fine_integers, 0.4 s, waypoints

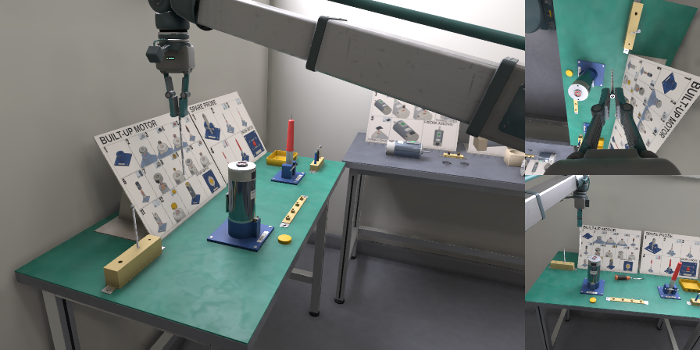R 912 -206 342, -2 0 -100, 98 20 -2, 8. Base. Camera 452 498 500, 33 -88 -35, -93 -35 2
91202,-20601,34217,-19726,-24234,113,787,0,0,0

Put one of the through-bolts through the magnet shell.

80530,-33666,36137,-22066,-22302,-38,0,-2,0,2
